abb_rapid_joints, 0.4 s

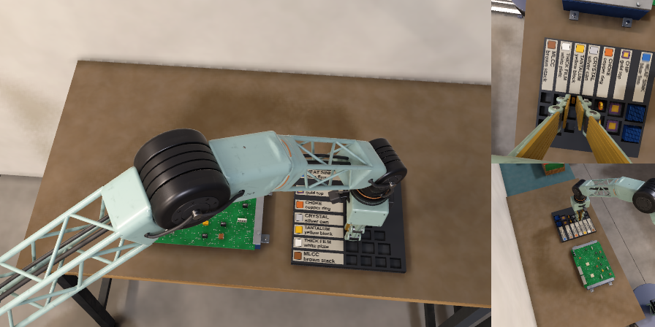R joints 62 58 69 0 53 29, 489 -862 900, 0 0 -100, 100 -2 0, 16. Torso joints 153. Base. Camera -82 -637 2223, 49 4 -87, 7 -100 -1
MoveAbsJ [61.9,58.1,69.0,-0.2,53.1,29.2], vmax, fine, tool0;
g_MoveTo 16.1;
Set_torso [153.0];
Set_base [0.0,0.0,0.0];

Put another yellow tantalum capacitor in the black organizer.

MoveAbsJ [61.6,55.6,70.6,-0.2,53.9,29.6], vmax, fine, tool0;
Set_base [-0.1,0.0,0.0];
